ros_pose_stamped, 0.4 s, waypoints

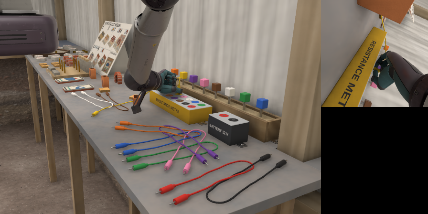R 589 108 62, 93 -17 -32, 18 98 -1, 0, tips 15 40 104, 18 60 107, 6 45 62, -10 44 55, -22 42 51. Base. Camera 28 -824 352, 43 85 -31, 89 -45 1
pose: {position: {x: 0.5891, y: 0.1084, z: 0.0617}, orientation: {x: 0.071, y: 0.810, z: -0.056, w: 0.580}}
gripper: {position: 0.0000}
thumb: {thumb_x: 0.0153, thumb_y: 0.0398, thumb_z: 0.1045}
index: {index_x: 0.0182, index_y: 0.0597, index_z: 0.1071}
middle: {middle_x: 0.0062, middle_y: 0.0453, middle_z: 0.0624}
ring: {ring_x: -0.0102, ring_y: 0.0436, ring_z: 0.0554}
little: {little_x: -0.0219, little_y: 0.0420, little_z: 0.0508}
base: {forward: 0.0000, left: 0.0000, turn_left: 0.000}

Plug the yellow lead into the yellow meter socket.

pose: {position: {x: 0.5894, y: 0.1099, z: 0.0620}, orientation: {x: 0.068, y: 0.813, z: -0.060, w: 0.575}}
thumb: {thumb_x: 0.0213, thumb_y: 0.0598, thumb_z: 0.0905}
index: {index_x: 0.0232, index_y: 0.0377, index_z: 0.0931}
middle: {middle_x: 0.0063, middle_y: 0.0453, middle_z: 0.0625}
ring: {ring_x: -0.0104, ring_y: 0.0429, ring_z: 0.0559}
little: {little_x: -0.0214, little_y: 0.0420, little_z: 0.0512}
base: {forward: -0.0001, left: 0.0000, turn_left: 0.000}
